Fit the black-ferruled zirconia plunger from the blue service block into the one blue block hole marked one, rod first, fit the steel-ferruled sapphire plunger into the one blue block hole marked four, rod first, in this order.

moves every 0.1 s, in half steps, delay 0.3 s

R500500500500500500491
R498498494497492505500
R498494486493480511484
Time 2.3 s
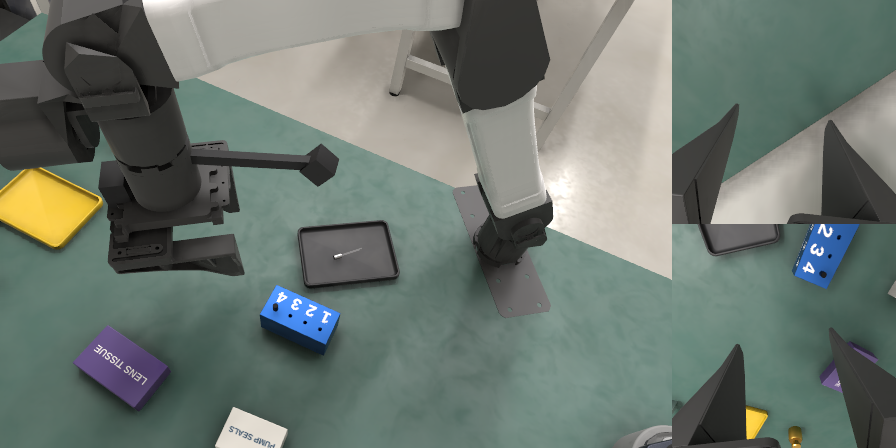C557 R482617318502600499519498402075 L509617193501600501517501402075

R497492476489464518500
R500490466485446526490
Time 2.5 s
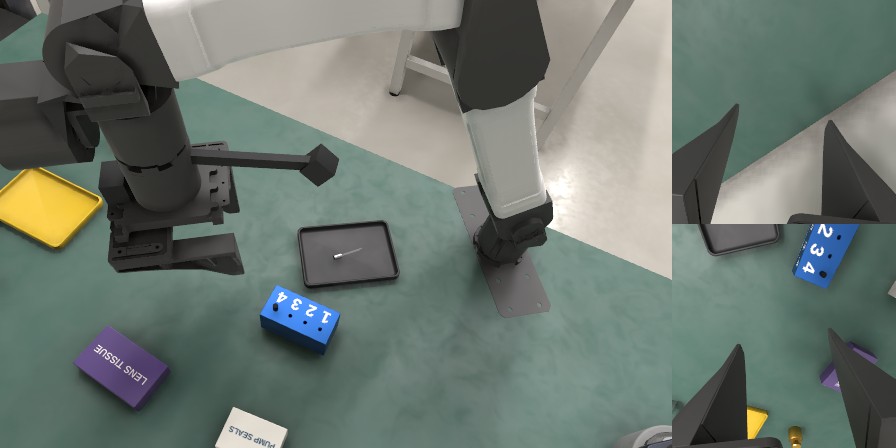C557 R482617318502600499519498402066 L509617193501600501517501402075

R502484453481430531500
R505480444478420536491
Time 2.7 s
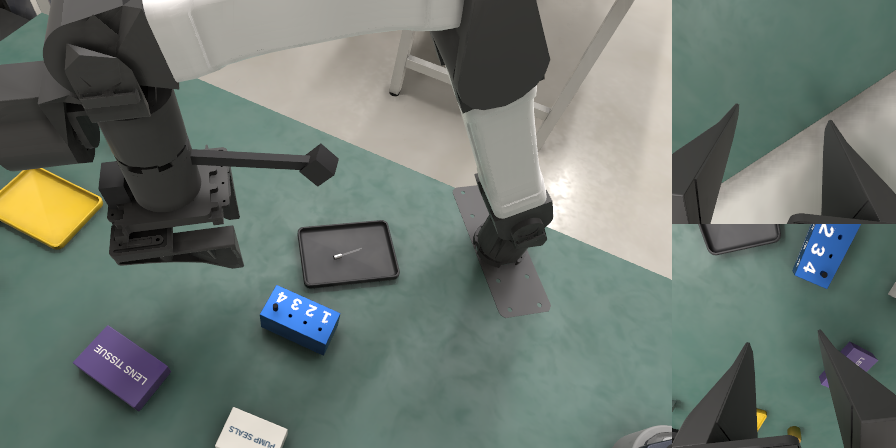C557 R482617317502600499521498402057 L509617193501600501517501402075

R506482439477412539500
R508488439477410539491
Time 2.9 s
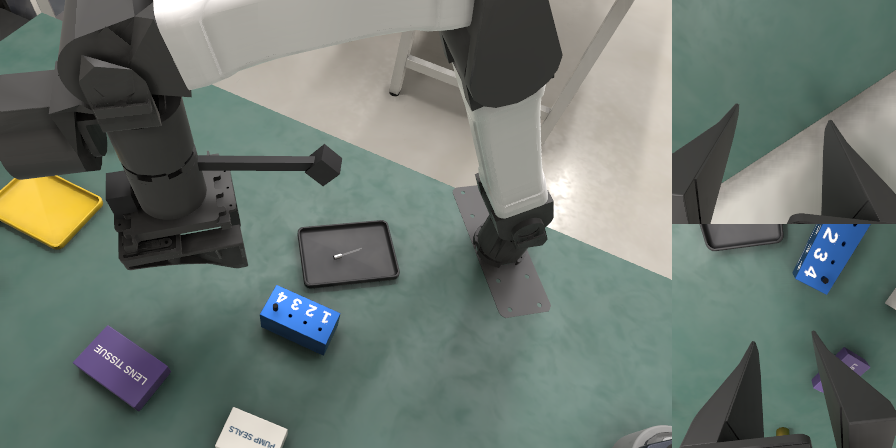C557 R483618316499600497530497405047 L509617193501600501517501402075

R508494441477412539500
R507498443477418539491
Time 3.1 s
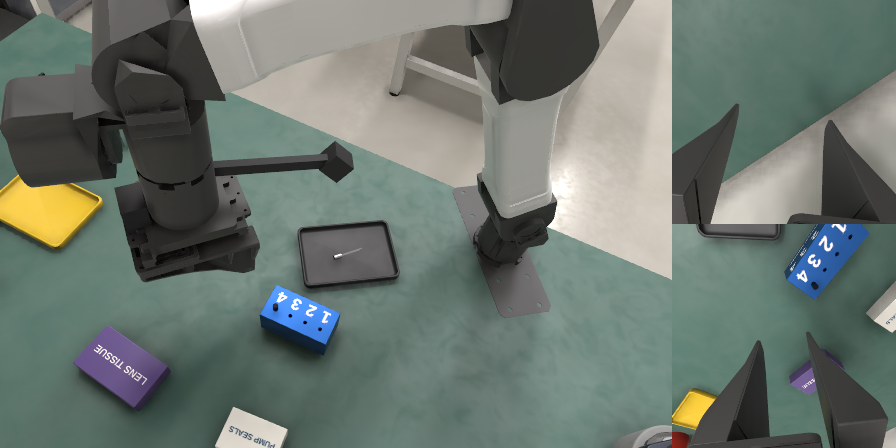C557 R484617312492599491550496413038 L509617193501600501517501402075

R508506447479432534500
R508516451
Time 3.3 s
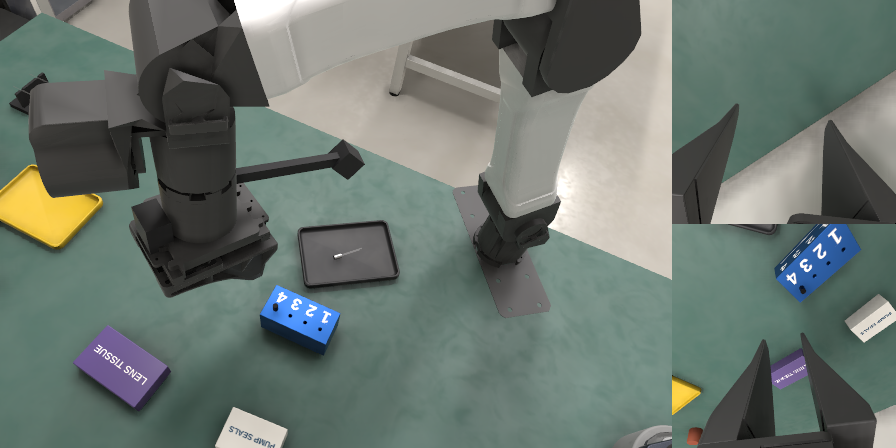C557 R486616309489598487562496422029 L509617193501600501517501402075

R504532459491474518500
R503550470496490508500
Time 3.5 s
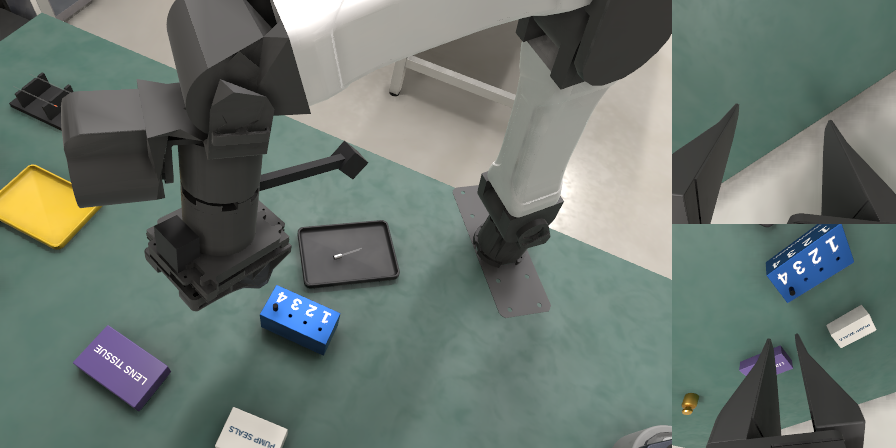C557 R488617306486597480575498434020 L509617193501600501517501402075

R502554480501498502500
R503546489502502499500
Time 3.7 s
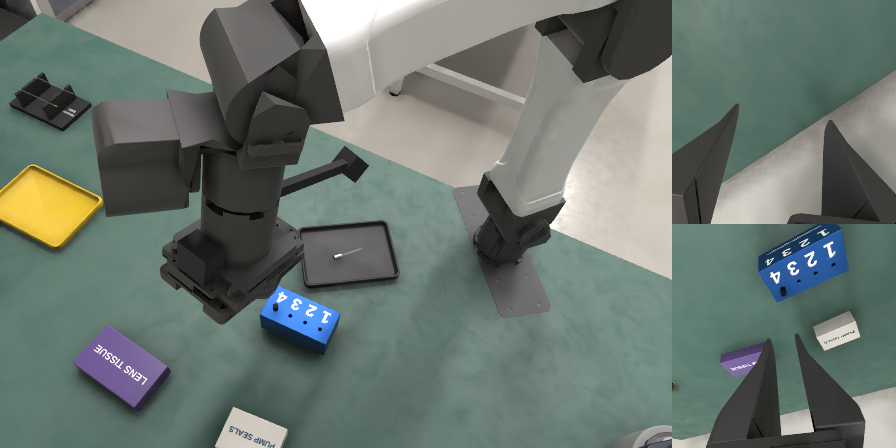C557 R489618304484596476582499442020 L509617193501600501517501402075

R502534493
R501524496501502497500
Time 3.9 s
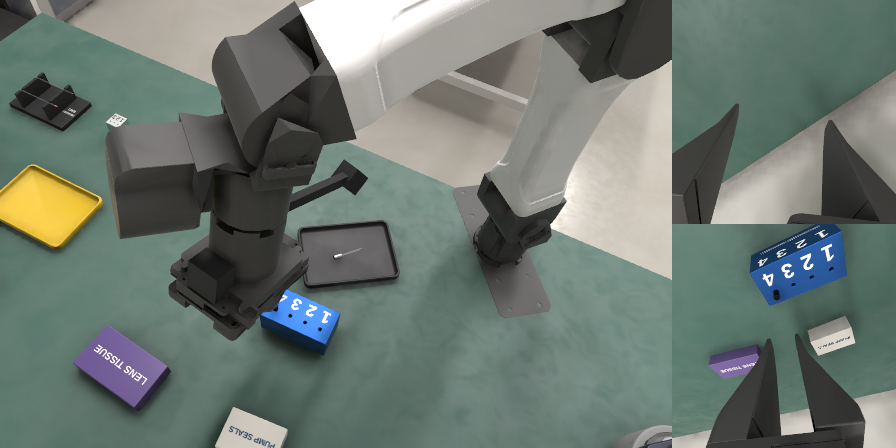C557 R490622302483595475583500445020 L509617193501600501517501402075

R501520497
hold
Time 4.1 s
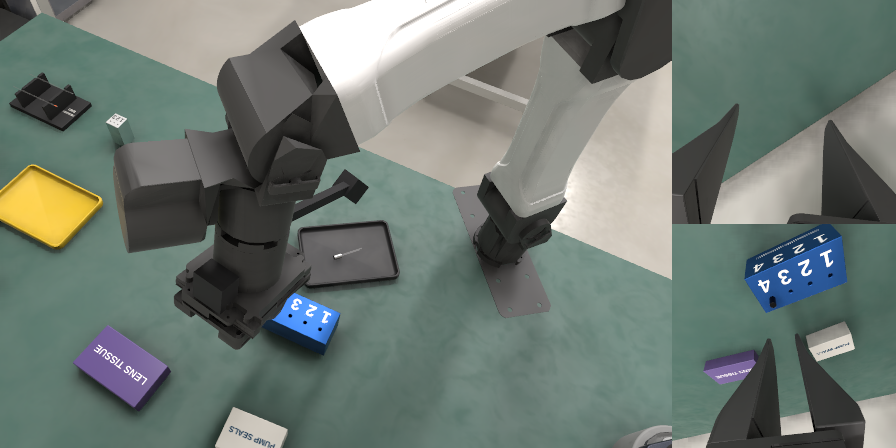C557 R490624301483595475583500445020 L509617193501600501517501402075

hold
hold
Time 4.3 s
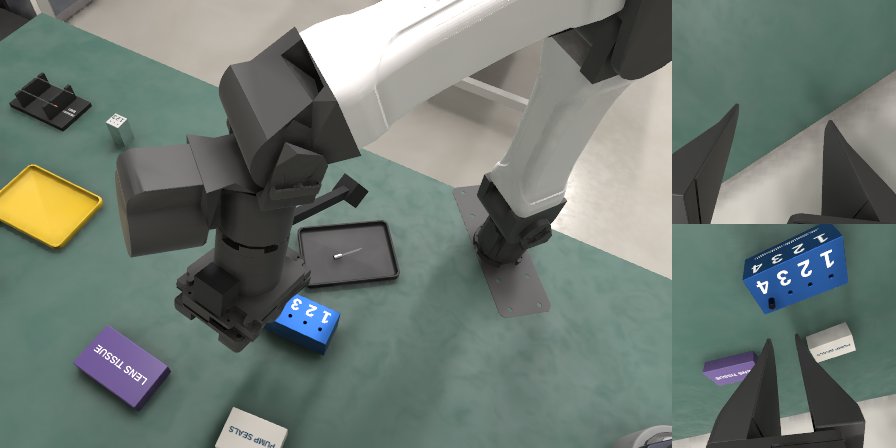C557 R490625301483595475583500445020 L509617193501600501517501402075

R497508509502500506500
R492502519502500512500
R492506528501500516500
R496508533502500520500
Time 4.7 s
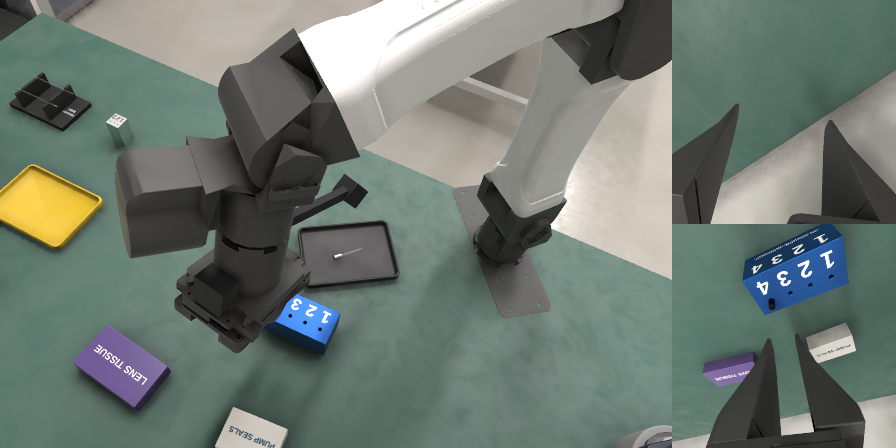C557 R490625301483595475583500445020 L509617193501600501517501402075

R496510533
R496516527
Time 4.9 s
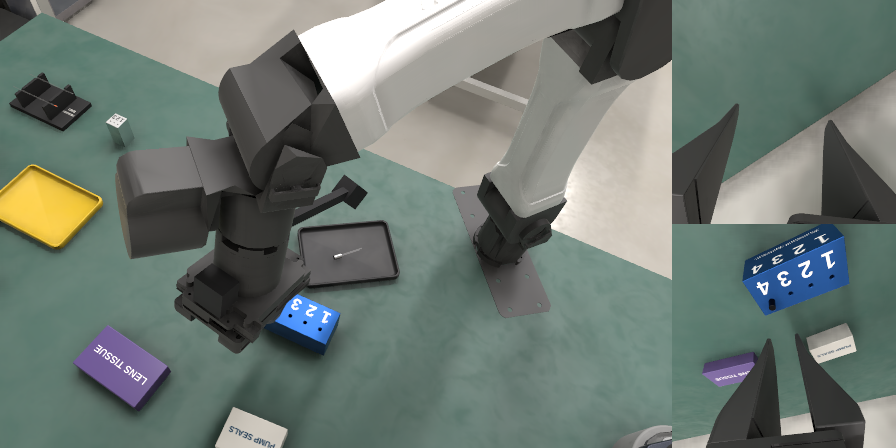C557 R490626301483595475583500444020 L509617193501600501517501402075

R496530520503500510500
R496540514503500503500
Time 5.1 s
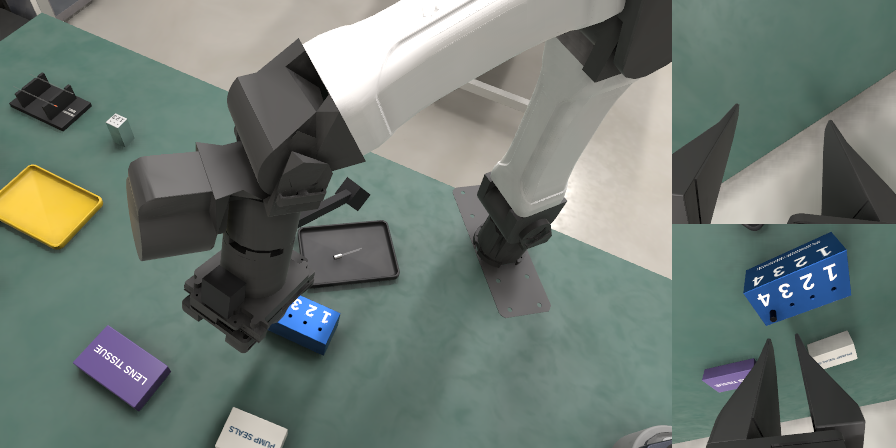C557 R491627303482595475583501444020 L509617193501600501517501402075

R497536511504500501500
R497528509504500499500
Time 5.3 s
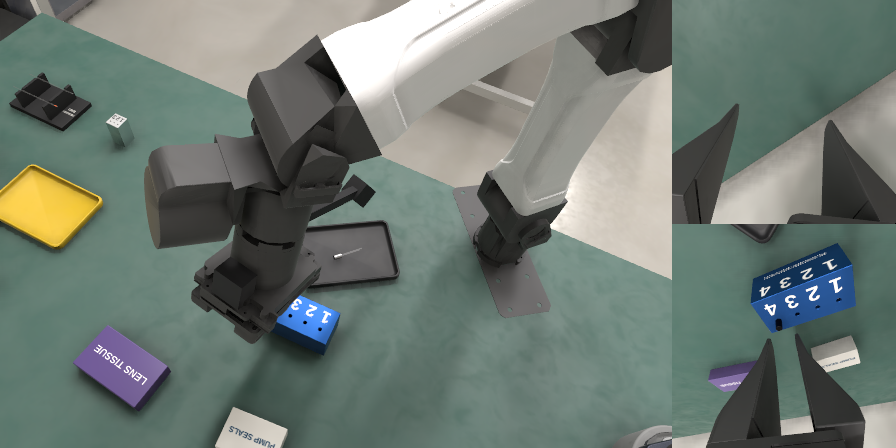C557 R492629305479595476583504444020 L509617193501600501517501402075

hold
hold
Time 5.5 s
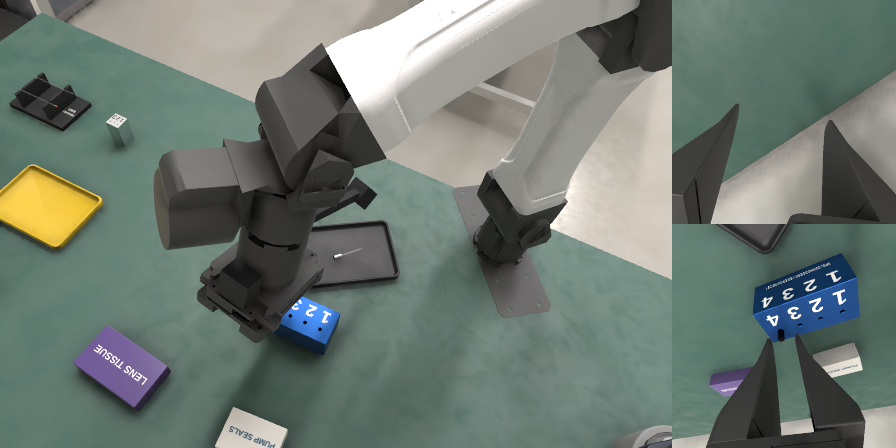C557 R492630306479595476583505444020 L509617193501600501517501402075

hold
hold
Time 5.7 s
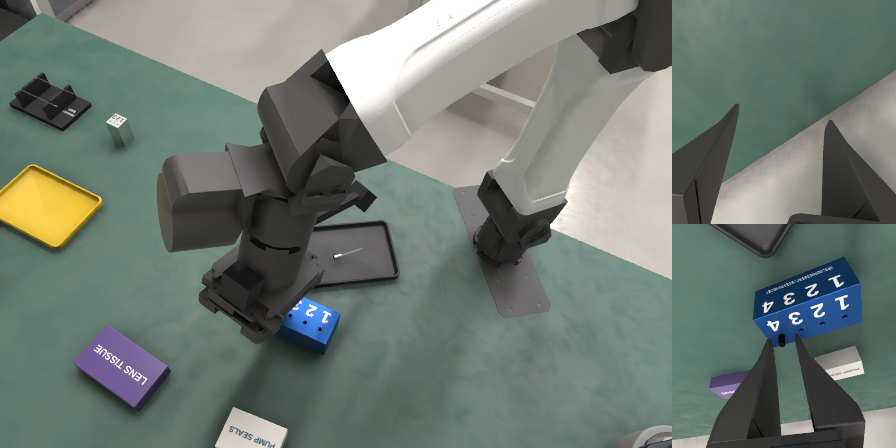C557 R492632306478595476583505444020 L509617193501600501517501402075

R499506504502500499480
R498498501500500500500
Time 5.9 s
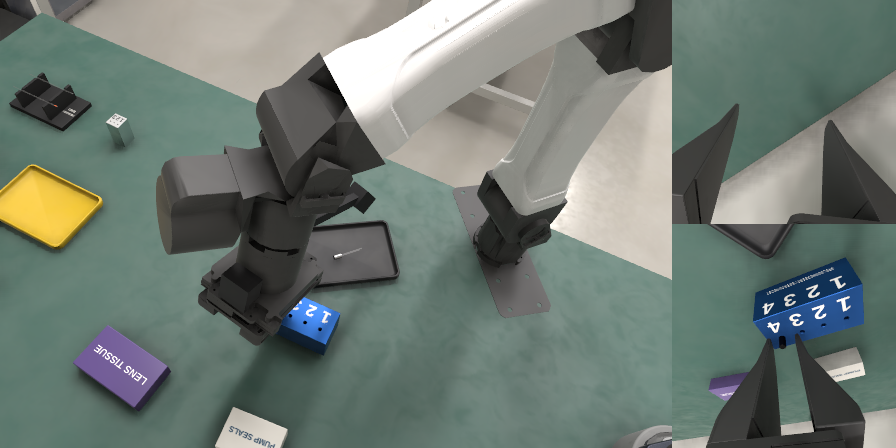C557 R492632306478595476583505444020 L509617193501600501517501402075

hold
R500496500
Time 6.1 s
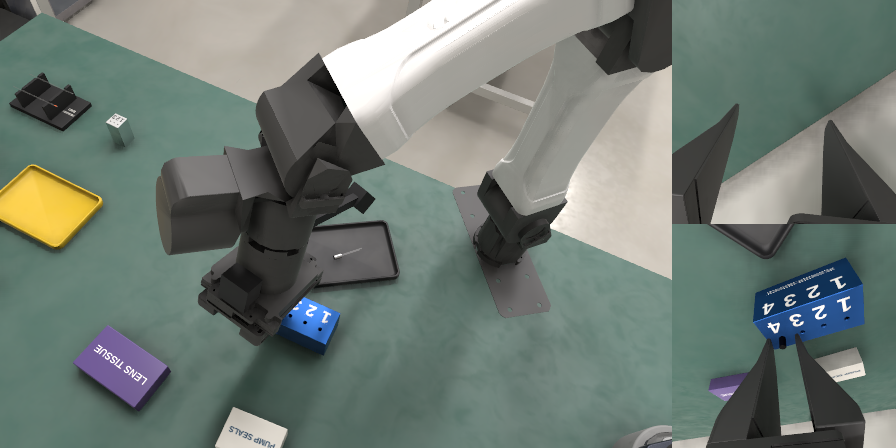C557 R492632306478595476583505444020 L509617193501600501517501402075

hold
hold
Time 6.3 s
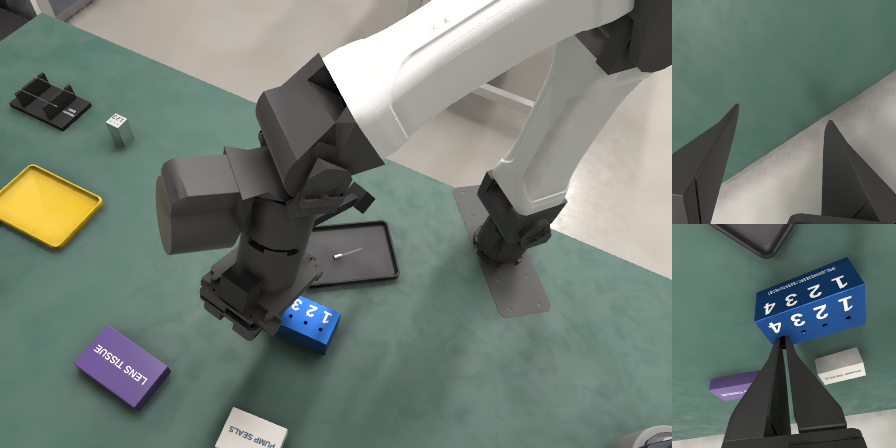C557 R492632306478595476583505444005 L509617193501600501517501402075

R498498501
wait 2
R500484500501500502500
R501470502
R503458503
R503446503
R506434505500502500500
R507428502
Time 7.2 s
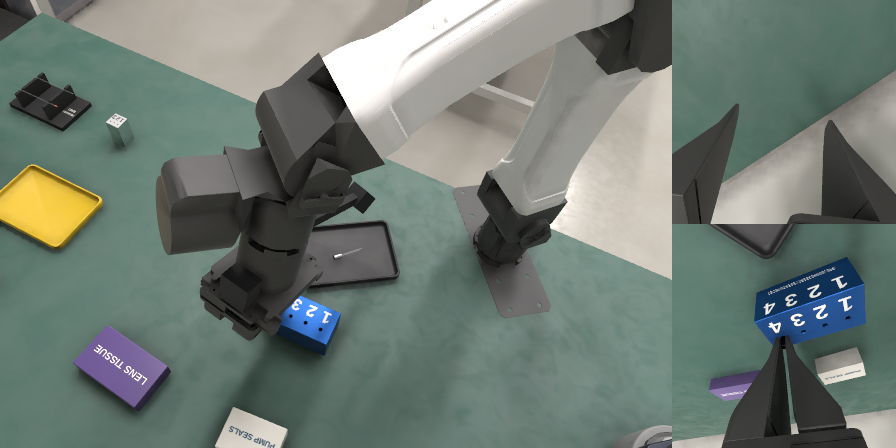C557 R492632306479595476583505444005 L509617193501600501517501402075

R510426497499504503500
R516432491499506504500
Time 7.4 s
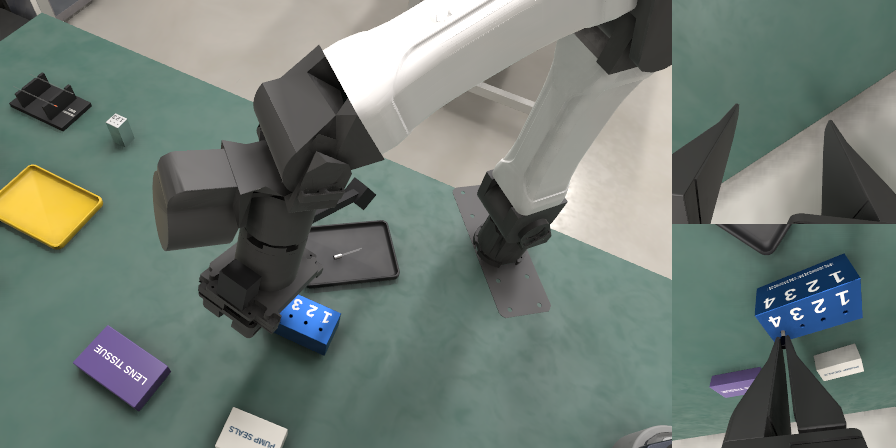C557 R492629306479595476583504444005 L509617193501600501517501402075

R534452483498508507500
R554474472498508507500
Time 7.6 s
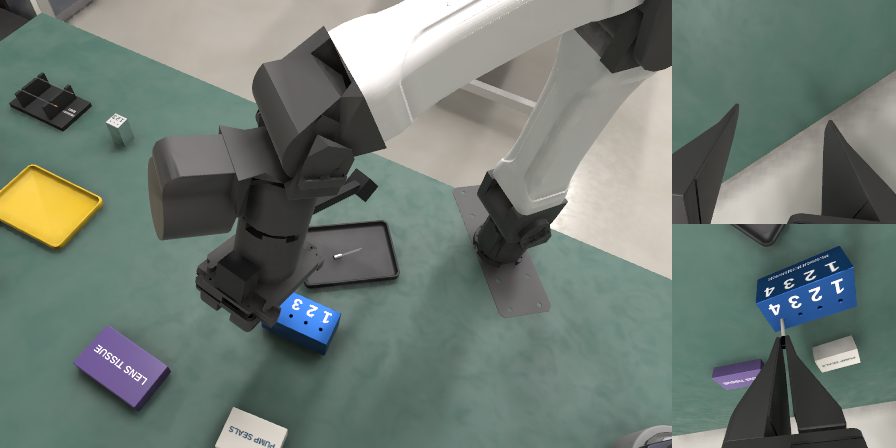C557 R492624306479595476583504444005 L509617193501600501517501402075

R566490469496506508500
R571508473497504505500
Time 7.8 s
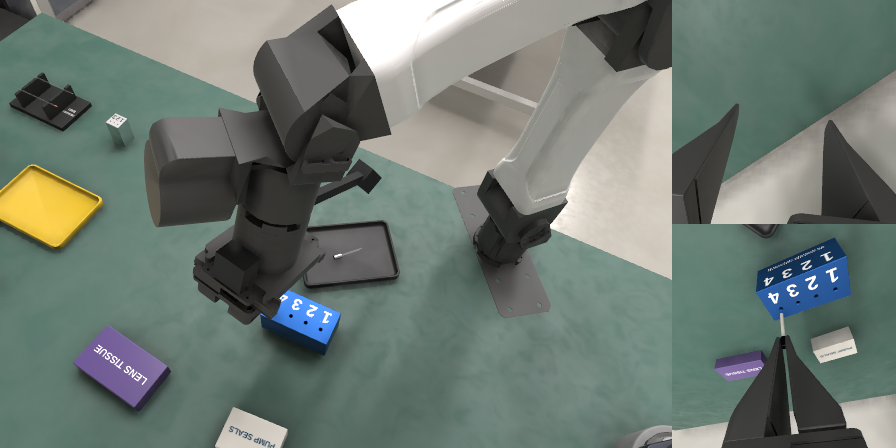C557 R492622305478594476582505444005 L509617193501600501517501402075

R555520482499502504500
R530522488
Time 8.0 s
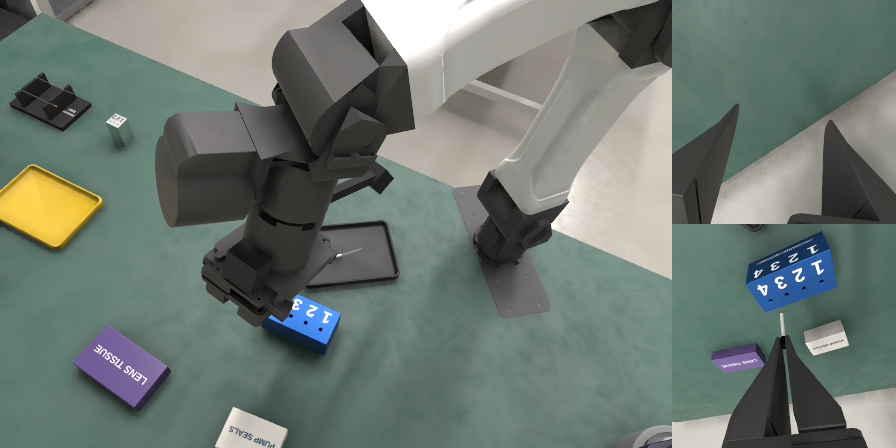C557 R495619303476594475582506444005 L509617193501600501517501402075

R511518494498502507500
R501514497
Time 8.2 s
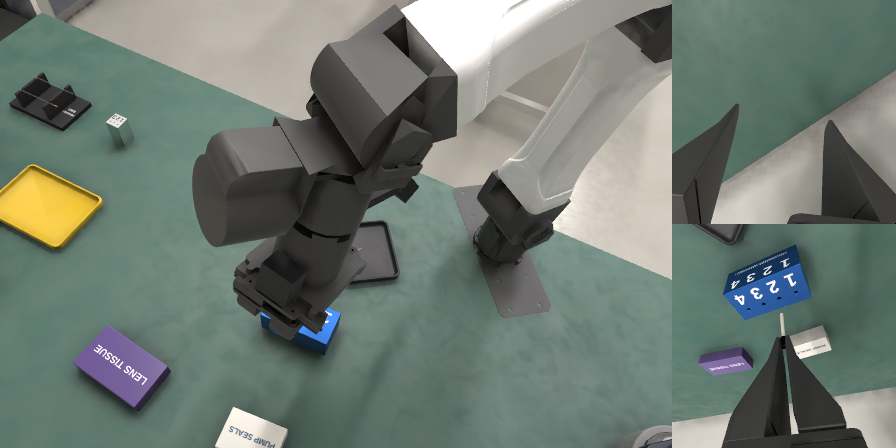C557 R503620300477594474583505444005 L509617193501600501517501402075

R497506499498502507500
R496500499
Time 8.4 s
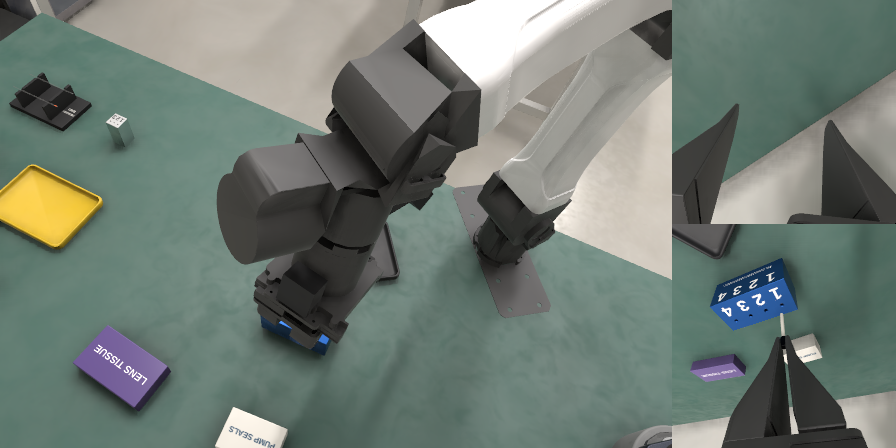C557 R505622300477594474583505445005 L509617193501600501517501402075

R496498499499502504500
hold
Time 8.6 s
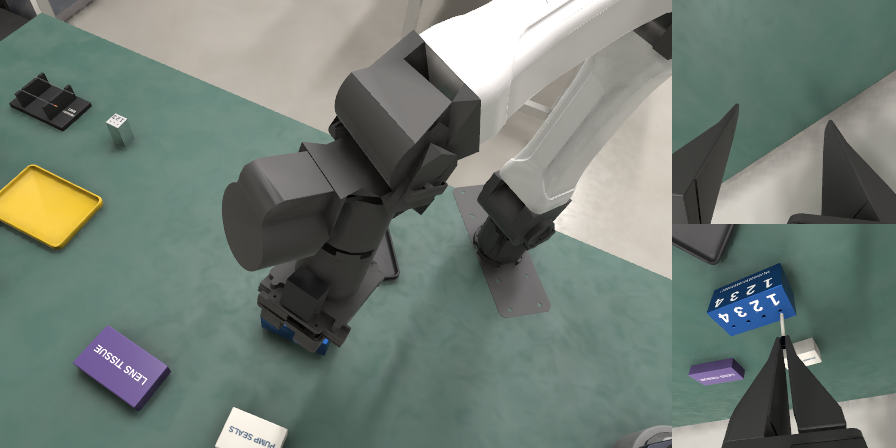C557 R505623300477594474583505444005 L509617193501600501517501402075

hold
R495498506504502505500
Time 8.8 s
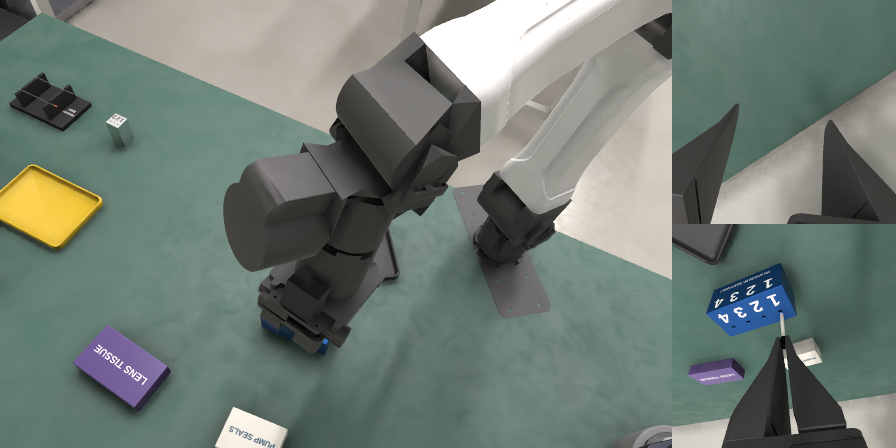C557 R505623300476594474583506444005 L509617193501600501517501402075

R492498509506502505500
R494498506503502503500
R498498501501500502500
R499498496498500501500
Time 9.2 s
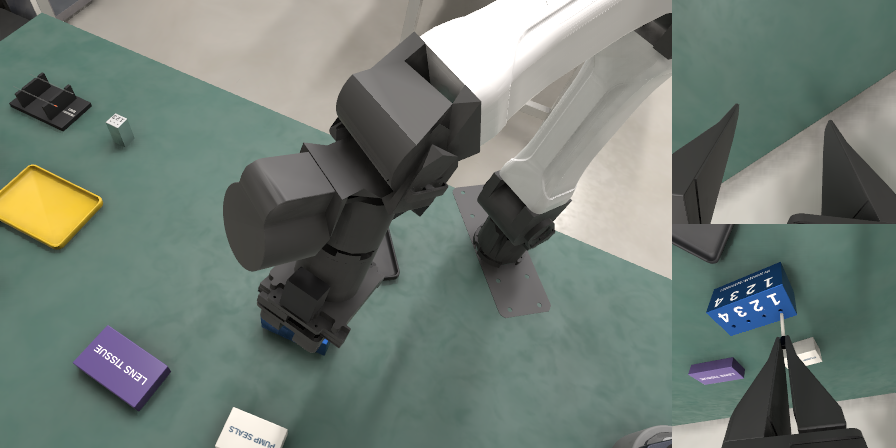C557 R505623300476594474583506444005 L509617193501600501517501402075

hold
hold
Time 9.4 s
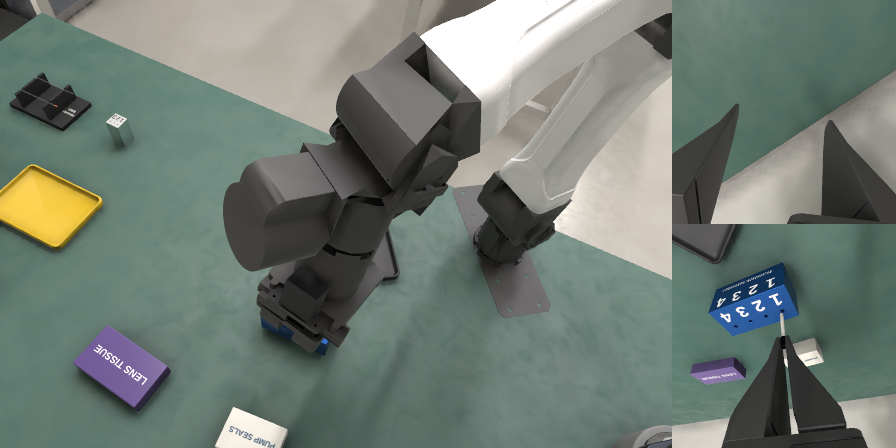C557 R505623300475594475583507444005 L509617193501600501517501402075

R502498493496498499500
R505498490495498497500
R502498493496498499500
R499498498498500501500
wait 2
R500506500501500497500
R500514500505500494500
R500520500504500492500
R501522502506500492500
R500518500
R501512502
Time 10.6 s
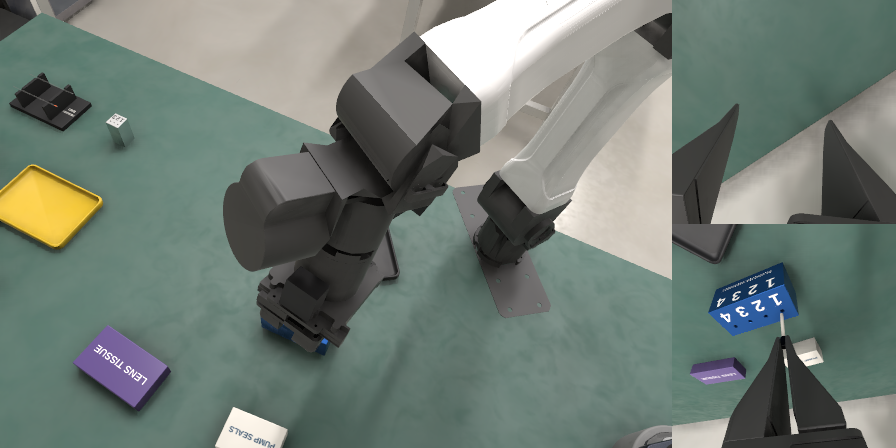C557 R505624300476594474583506444005 L509617193501600501517501402075

hold
hold
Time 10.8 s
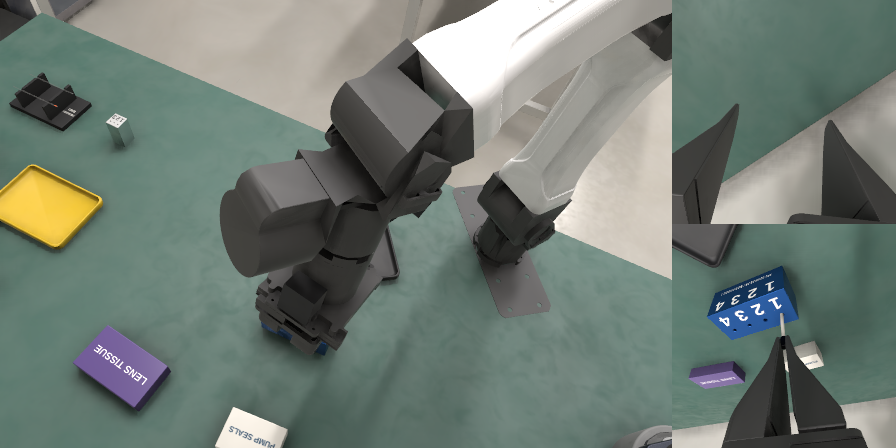C557 R505625300478594475583505444005 L509617193501600501517501402075

R496514501501500497500
R494524502499500496500
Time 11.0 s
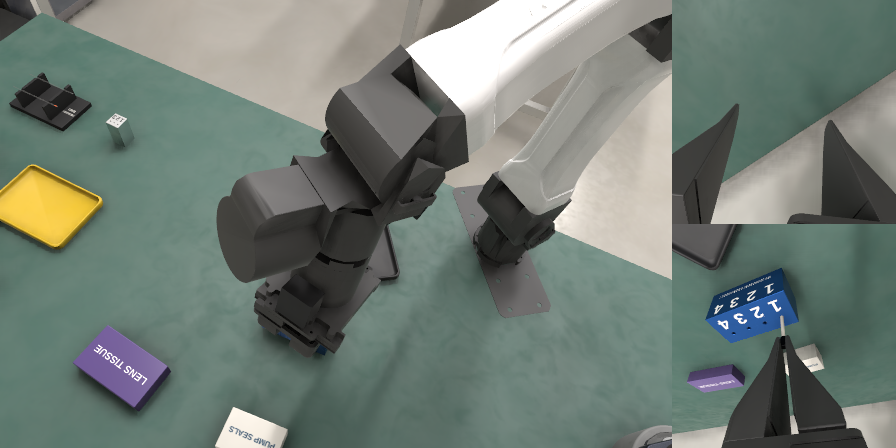C557 R505626300478595476583505444005 L509617193501600501517501402075

R492534502
R492542501
R494544502
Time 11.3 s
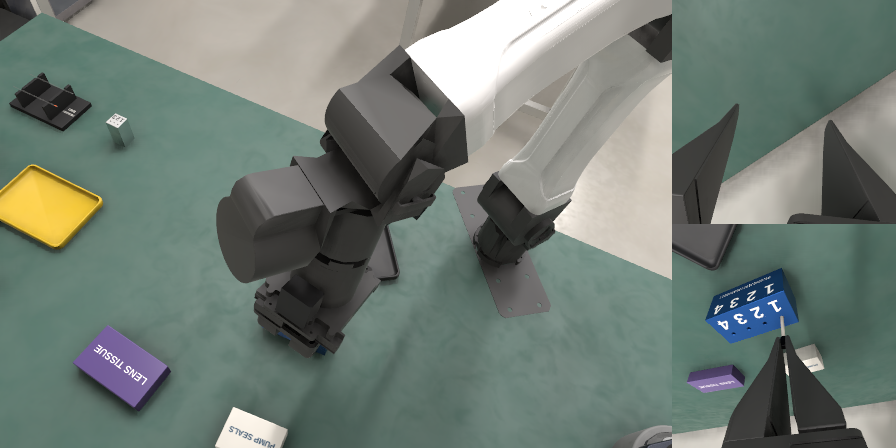C557 R505626300479595476583504444005 L509617193501600501517501402075

R496542501499498498500
R499536503499498498500
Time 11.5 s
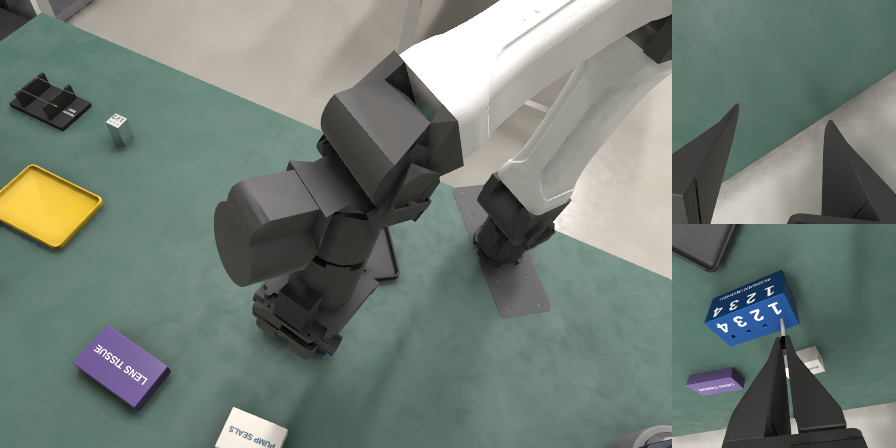C557 R504627300479595476583504444005 L509617193501600501517501402075

R499530504
R501524504
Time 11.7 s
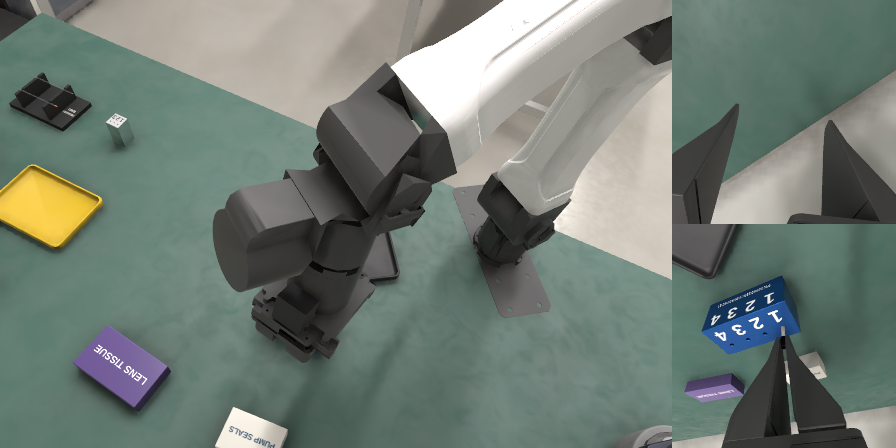C557 R504630300480595476583503444005 L509617193501600501517501402075

hold
hold
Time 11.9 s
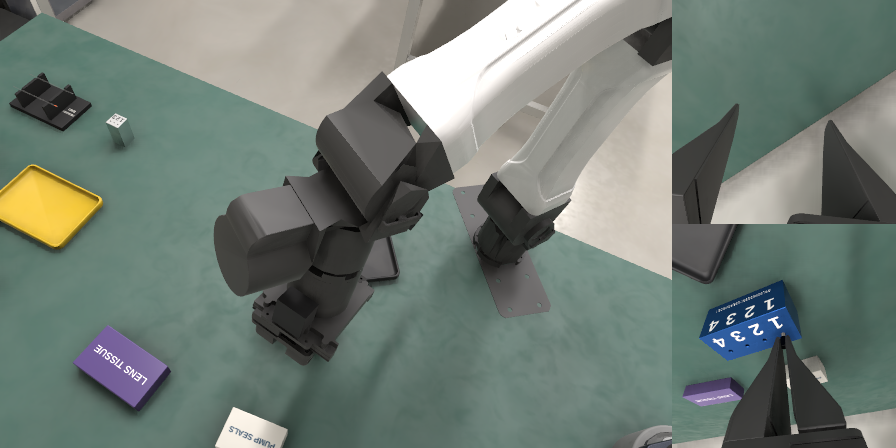C557 R504632300480595475583503444005 L509617193501600501517501402075

R499508503499500498515
R498500501500500500500
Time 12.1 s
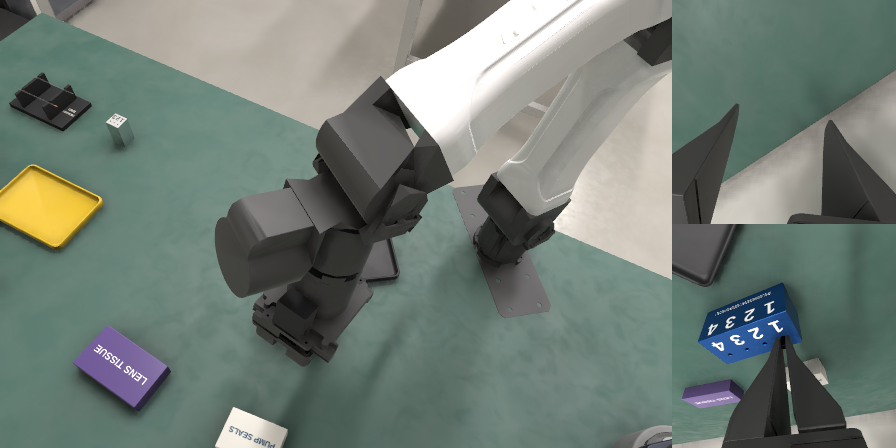C557 R504632300480595475583503444005 L509617193501600501517501402075

R497496499
hold
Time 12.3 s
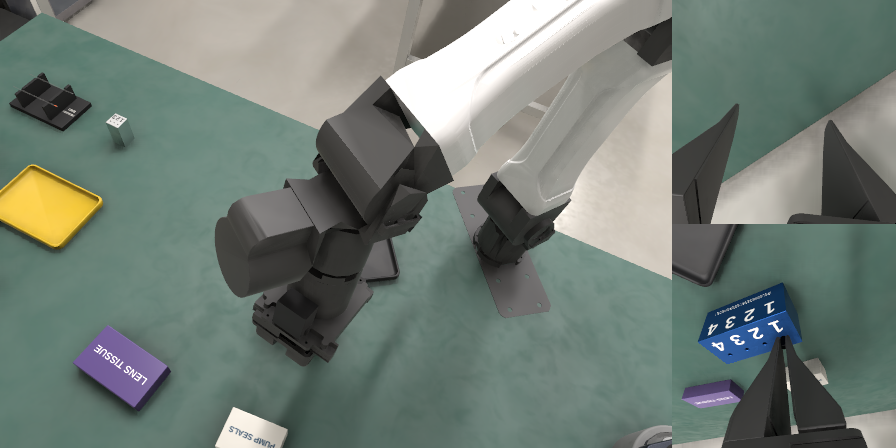C557 R504632300480595475583503444006 L509617193501600501517501402075

hold
hold
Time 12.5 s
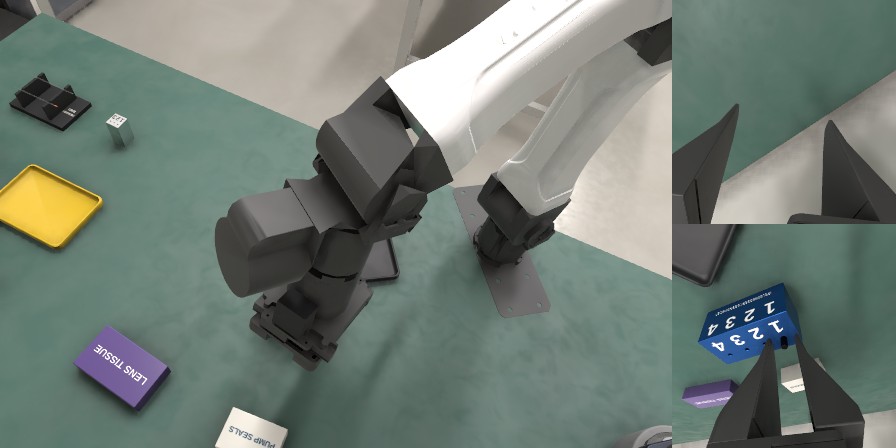C557 R504632300480595475583503444020 L509617193501600501517501402075

hold
R501484502
R504470507502504499500
R509450516505510496500
R512432525508522493500
R512430544513540489500
R516440569520558483500
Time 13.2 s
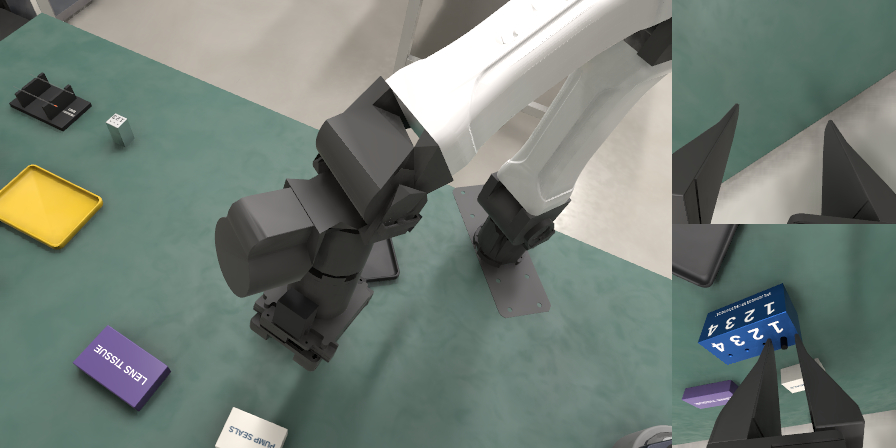C557 R505632300480595476583503444020 L509617193501600501517501402075

R521466598526576475500
R524490616530586469500
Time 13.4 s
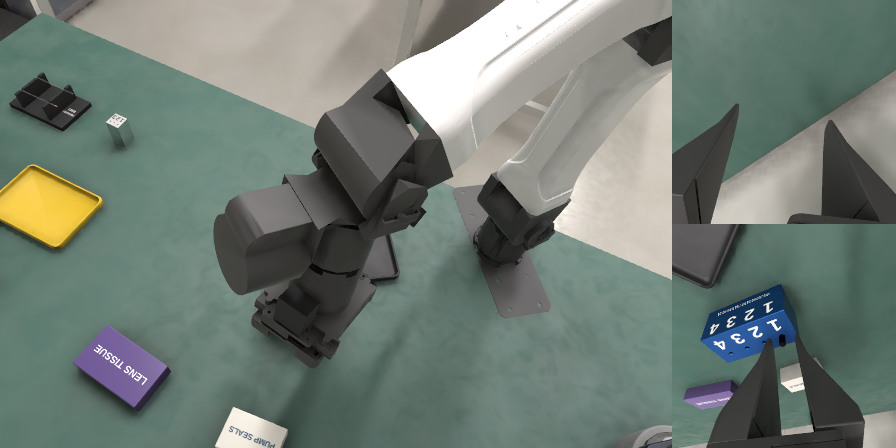C557 R505629301482596477582502443020 L509617193501600501517501402075

R521512619530588467500
R515530613528580470500
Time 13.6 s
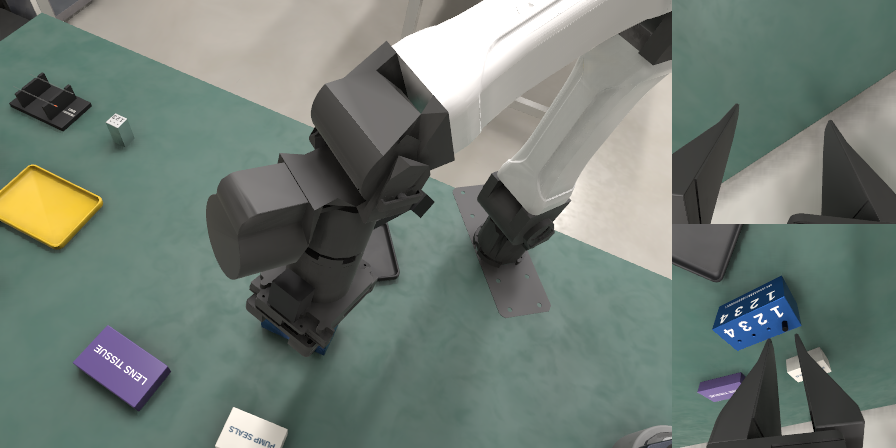C557 R505625303481596480577502436020 L509617193501600501517501402075

R508542592521554481500
R504550572513528494500
